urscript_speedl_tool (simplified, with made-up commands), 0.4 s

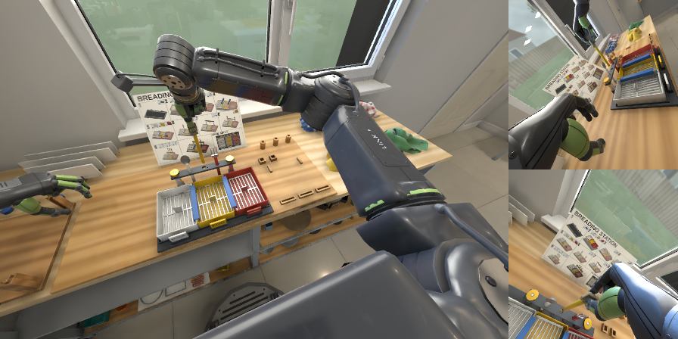R -184 293 431, -1 100 1, -31 -2 95, 0, tips 15 37 124, 16 54 125, 7 45 63, -10 42 56, -22 41 51. L -474 395 233, 14 97 21, -55 25 -80, 41, tips 15 -19 124, 24 -75 125, 6 -75 125, -10 -40 66, -21 -39 59. Base. Camera 1375, 0 75 66, 100 0 0

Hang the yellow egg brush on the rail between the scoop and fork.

right: speedl(in_tool([0.011, -0.017, 0.020, 0.00, 0.00, 0.00]), a=5)
right: rq_move(254)
right: set_thumb([0.000, 0.000, 0.000])
right: set_index([0.000, 0.000, 0.000])
right: set_middle([0.000, 0.000, 0.000])
right: set_ring([0.000, 0.000, 0.000])
right: set_little([0.000, 0.000, 0.000])
left: speedl(in_tool([-0.001, 0.000, 0.001, 0.00, 0.00, 0.00]), a=5)
left: rq_move(145)
left: set_thumb([0.000, 0.000, 0.000])
left: set_index([0.000, 0.000, 0.000])
left: set_middle([0.000, 0.000, 0.000])
left: set_ring([0.000, 0.000, 0.000])
left: set_little([0.000, 0.000, 0.000])
set_base([0.000, 0.000, 0.000])
